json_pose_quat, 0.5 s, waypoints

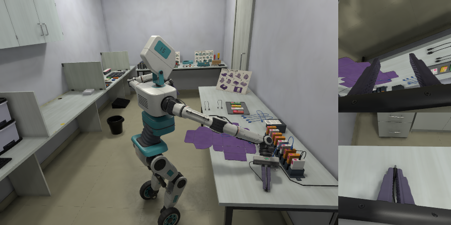R 274 -803 17, -50 -50 -71, -70 71 0, 8. L 427 331 212, 33 -47 -82, 82 58 0, 70. Base. Camera -564 -1269 860, 45 80 -40, 86 -51 -6
{"right": {"position": [0.274, -0.803, 0.017], "rotation": [0.352, 0.351, -0.856, 0.146], "gripper": 0.008}, "left": {"position": [0.427, 0.331, 0.212], "rotation": [0.270, 0.438, 0.846, -0.139], "gripper": 0.070}, "base": [0.000, 0.000, 0.000]}

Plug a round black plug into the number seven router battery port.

{"right": {"position": [0.287, -0.800, 0.105], "rotation": [0.331, 0.577, -0.741, 0.092], "gripper": 0.000}, "left": {"position": [0.427, 0.330, 0.212]}}
